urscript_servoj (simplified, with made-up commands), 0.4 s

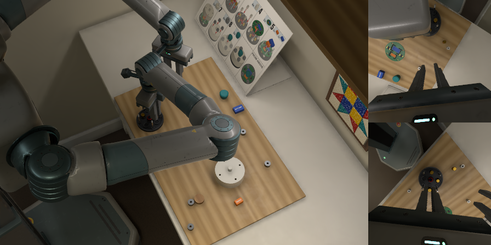R joints 79 22 -99 114 -105 83 -21, 483 -37 72, -1 -1 -100, 91 42 -1, 12. L joints 93 16 -113 90 93 -68 -82, 617 35 97, 0 -1 -100, -41 91 -1, 29. Torso joints 774. Base. Camera 34 -846 1534, 30 42 -86, 79 -61 -2
right: servoj([1.3732, 0.3818, -1.7224, 1.9885, -1.8283, 1.4492, -0.3717])
right: rq_move(231)
left: servoj([1.6283, 0.2765, -1.9635, 1.5774, 1.6243, -1.1862, -1.4391])
left: rq_move(197)
set_torso([0.774])
set_base([0.000, 0.000, 0.0000])

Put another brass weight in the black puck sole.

right: servoj([1.3299, 0.3750, -1.7620, 1.9527, -1.8857, 1.4064, -0.3832])
right: rq_move(235)
left: servoj([1.6270, 0.2760, -1.9644, 1.5769, 1.6229, -1.1849, -1.4389])
set_torso([0.775])
set_base([0.000, 0.000, 0.0001])
